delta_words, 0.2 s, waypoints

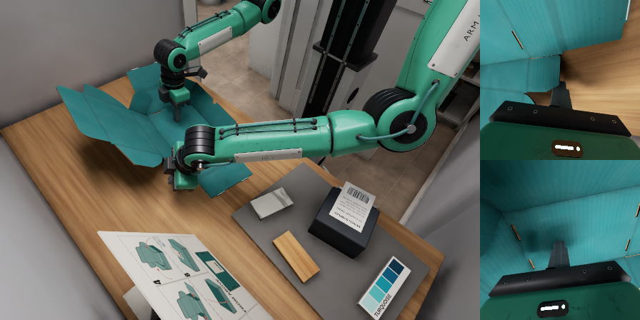R -167 626 659, -2 99 -12, 60 -8 -80, 0. L -141 610 406, -42 88 19, 14 27 -95, 0. Base. Camera 642, 5 78 62, 100 -6 0

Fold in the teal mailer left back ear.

R down 12 tipaway 0 L right 3 away 3 tipaway 0 open 1 B500500500
